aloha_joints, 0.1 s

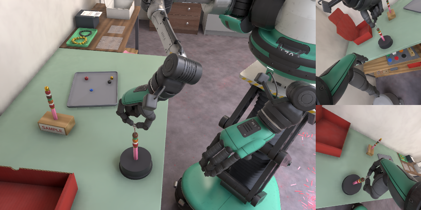R joints 105 30 -104 93 69 -104 132, 541 -166 163, 2 2 -100, 32 -95 -1, 2, tips 18 34 106, 19 57 108, 7 45 64, -10 42 57, -22 41 52. L joints 60 46 -60 127 47 -77 41, 437 52 147, 1 -1 -100, -86 51 -1, 96, tips 15 12 123, 21 -106 124, 4 -106 125, -13 -107 122, -28 -104 102. Torso joints 261. Camera 829 191 617, -55 -54 -64, -72 69 5
[1.045, 0.803, -1.055, 2.216, 0.817, -1.341, 0.715, 1.00, 0.015, 0.012, 0.123, 0.021, -0.106, 0.124, 0.004, -0.106, 0.125, -0.013, -0.107, 0.122, -0.028, -0.104, 0.102, 1.825, 0.527, -1.817, 1.615, 1.205, -1.809, 2.299, 0.02, 0.018, 0.034, 0.106, 0.019, 0.057, 0.108, 0.007, 0.045, 0.064, -0.010, 0.042, 0.057, -0.022, 0.041, 0.052, 0.261]

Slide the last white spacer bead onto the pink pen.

[1.045, 0.803, -1.054, 2.216, 0.818, -1.340, 0.715, 1.00, 0.015, 0.012, 0.123, 0.021, -0.106, 0.124, 0.004, -0.106, 0.125, -0.013, -0.107, 0.122, -0.028, -0.104, 0.102, 1.806, 0.525, -1.823, 1.613, 1.190, -1.796, 2.309, 0.00, 0.018, 0.037, 0.104, 0.019, 0.054, 0.106, 0.007, 0.045, 0.064, -0.011, 0.042, 0.057, -0.021, 0.041, 0.052, 0.261]
